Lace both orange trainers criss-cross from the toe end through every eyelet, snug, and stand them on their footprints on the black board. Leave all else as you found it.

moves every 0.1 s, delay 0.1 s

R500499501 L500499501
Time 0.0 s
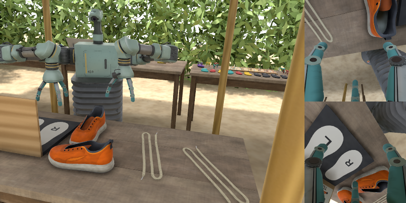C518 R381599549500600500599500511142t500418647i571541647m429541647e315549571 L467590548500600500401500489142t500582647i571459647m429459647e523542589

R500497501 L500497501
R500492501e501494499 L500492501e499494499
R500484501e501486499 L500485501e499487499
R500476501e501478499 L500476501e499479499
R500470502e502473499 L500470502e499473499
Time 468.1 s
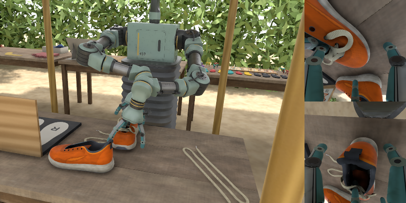C518 R474619535472596502575523439142t500418646i571541646m432539648e425542546 L475620493472596504592528471142t500582647i567459648m429459647e552565526

R503495501499500495500 L504495502499501495500i508500498
R504496501499500495500m493504497 L504495502499500495500i509500498
R504496500499500495500m492505496 L504495503499501495500i509501497
R504496500499500495500 L504494503499501495500i509501497
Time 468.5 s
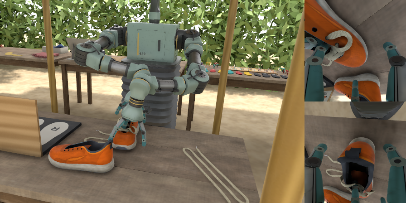C518 R475618535477597502577519438142t500418646i571541646m432539648e422542547 L476619492477597503593522471142t500582647i568458648m429459647e552563525

R503495500499499494500m492506496 L504494503499501494500i509501496
R503494500499500493500m491506495e487508506 L503492502499501493500i510501496
R503493500499500493500m490506495e487508506 L503492503499501492500i511500496
R502492500499500493500 L503491503499501493500i511500496
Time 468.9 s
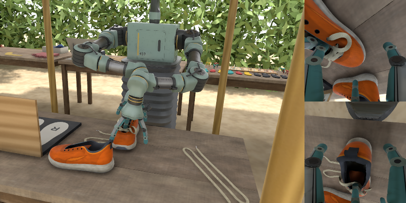C518 R477617535484599501578513439142t500418646i571541646m432540648e419543548 L477617492484599502594516470142t500582647i568460648m429459647e550560524

R502490500m489506495 L502489503500501495500i511499495
R501487500498500497500 L502487503500501497500i512499495
R501485499m488505494 L501485503500501498500
R501485499499500499500 L501485504i513498495
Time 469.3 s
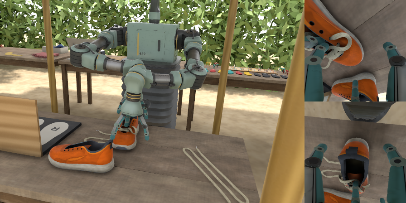C518 R477614536490599500579508439142t500418646i571541646m431541648e416544549 L478614493490599501595510470142t500582647i569461647m429459647e548557522

R501484499499500499500 L501485504500501499500i513497495
R501484500m487505493 L501484504500501499500i513497494
R502481499499501499500m486506493 L503481504i513497494
R503480500 L504479504i513497494
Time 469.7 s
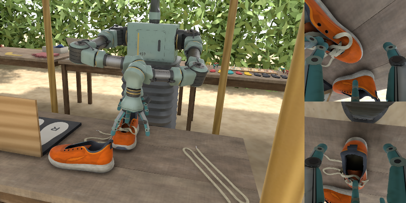C518 R478609536491600500579507439142t500418646i571541646m432540647e415540549 L479609493491600501595509470142t500582647i570460647m429459647e548554521

R505478500m486506493 L506478504
R505478500m485507493 L506479504i514497493
R504484500 L505484504i514497493
R502490499m485506492 L502491504
